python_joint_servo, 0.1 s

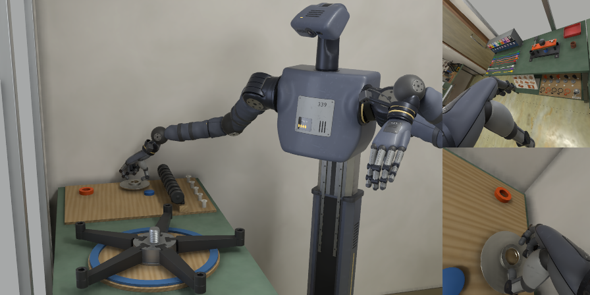R joints -46 39 62 65 62 -42 -4, 78 -812 37, 0 0 -100, 47 -88 0, 33, tips 16 14 109, 15 80 109, 6 44 74, -10 40 66, -22 39 60. L joints 43 71 -13 130 71 -97 42, 440 330 384, 0 0 -100, -100 0 0, 96, tips 15 12 123, 21 -106 124, 4 -106 125, -13 -107 122, -28 -104 102. Torso joints 776. Base. Camera 1683 735 796, -79 -55 -27, -57 82 2
right.servo_j([-0.809, 0.683, 1.078, 1.137, 1.078, -0.737, -0.066])
right.gripper.move(0.033)
right.move_thumb(0.016, 0.014, 0.109)
right.move_index(0.015, 0.080, 0.109)
right.move_middle(0.006, 0.044, 0.074)
right.move_ring(-0.010, 0.040, 0.066)
right.move_little(-0.022, 0.039, 0.060)
left.servo_j([0.755, 1.245, -0.234, 2.263, 1.247, -1.688, 0.730])
left.gripper.move(0.096)
left.move_thumb(0.015, 0.012, 0.123)
left.move_index(0.021, -0.106, 0.124)
left.move_middle(0.004, -0.106, 0.125)
left.move_ring(-0.013, -0.107, 0.122)
left.move_little(-0.028, -0.104, 0.102)
torso.move(0.776)
base.move(0.000, 0.000, 0.000)

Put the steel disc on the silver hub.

right.servo_j([-0.780, 0.686, 1.048, 1.100, 1.066, -0.714, -0.079])
right.move_middle(0.006, 0.043, 0.074)
right.move_little(-0.021, 0.039, 0.060)
